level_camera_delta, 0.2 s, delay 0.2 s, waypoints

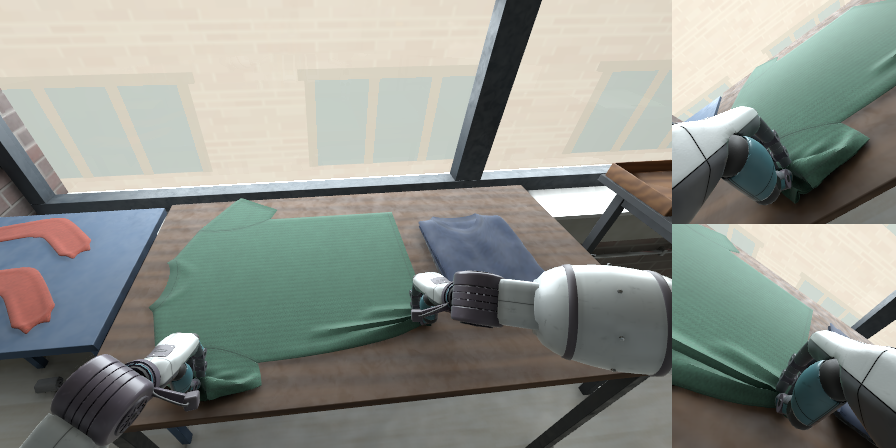R 206 656 440, 0 100 1, -9 -1 100, 0, tips 23 52 149, 30 72 153, 6 72 152. L -288 656 288, 0 100 1, 9 1 -100, 0, tips 22 -52 150, 30 -70 152, 6 -71 152. Base. Head -5 40. Camera 1475, 0 64 77, 100 0 0

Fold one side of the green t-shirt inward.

R500504506499501500500t501517494i500486495m500495498 L500502506500501500500t502483494i500514495m500505499 B500500500
